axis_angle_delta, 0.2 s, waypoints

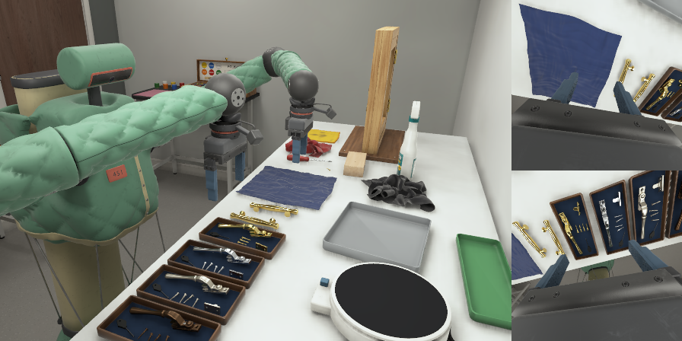R 624 -149 187, 0 0 -100, 0 -100 0, 110. L 672 201 154, 0 1 -100, 9 -100 -1, 66. Base. Camera 1041 -834 558, -41 82 -39, 89 45 0

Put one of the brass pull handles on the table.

right position: 0.0 0.0 0.0; rotation: 0.47 -0.88 0.01 0.1
left position: -1.2 -3.6 -2.5; rotation: -0.40 -0.15 0.90 1.1; gripper: 5.8
base: 0.0 0.0 0.0
